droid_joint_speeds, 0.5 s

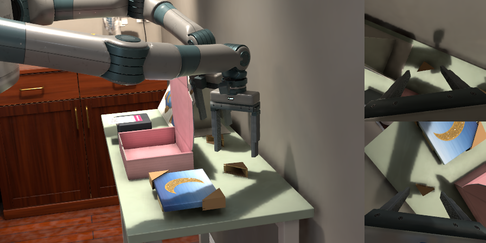R joints 77 3 -86 49 -102 84 165, 748 -5 75, 0 0 -100, -88 48 0, 102. L joints 90 34 -110 88 79 -72 -77, 694 255 90, 13 14 -98, 72 -70 0, 102. Torso joints 738. Base. Camera 695 -1416 580, -6 96 -28, 100 5 -5

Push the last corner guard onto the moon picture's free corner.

[0.00, -0.01, 0.00, -0.02, 0.00, 0.00, 0.04, 0.20, -0.01, -0.01, -0.01, -0.02, -0.01, 0.02, 0.02, 0.21, 0.000, 0.000, 0.000, 0.000]
